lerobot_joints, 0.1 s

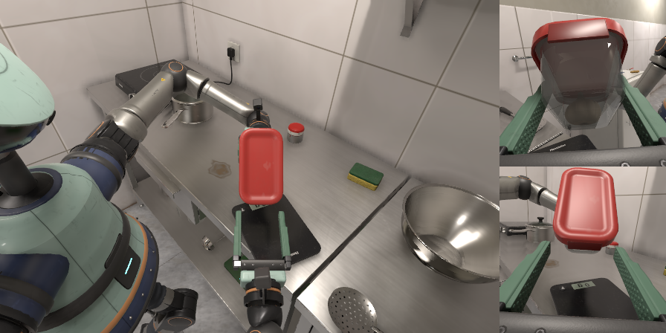R joints 29 5 -23 101 -79 64 -54, 410 90 154, -6 99 15, 100 7 -2, 80. L joints -50 108 32 99 27 75 -115, 405 215 213, 3 -98 18, -100 -3 0, 78. Torso joints 292. Camera 393 -276 622, -2 75 -66, 100 5 3
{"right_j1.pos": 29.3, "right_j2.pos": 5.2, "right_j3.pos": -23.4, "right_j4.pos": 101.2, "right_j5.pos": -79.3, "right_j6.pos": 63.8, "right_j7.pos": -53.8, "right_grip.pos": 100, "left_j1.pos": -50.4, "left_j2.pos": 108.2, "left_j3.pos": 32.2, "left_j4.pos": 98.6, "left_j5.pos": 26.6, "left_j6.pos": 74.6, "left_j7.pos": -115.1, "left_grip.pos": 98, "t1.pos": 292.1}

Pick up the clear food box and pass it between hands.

{"right_j1.pos": 27.3, "right_j2.pos": 2.1, "right_j3.pos": -21.2, "right_j4.pos": 97.3, "right_j5.pos": -74.8, "right_j6.pos": 65.2, "right_j7.pos": -60.6, "right_grip.pos": 100, "left_j1.pos": -51.8, "left_j2.pos": 109.8, "left_j3.pos": 32.2, "left_j4.pos": 99.4, "left_j5.pos": 33.0, "left_j6.pos": 75.5, "left_j7.pos": -118.7, "left_grip.pos": 86, "t1.pos": 292.3}
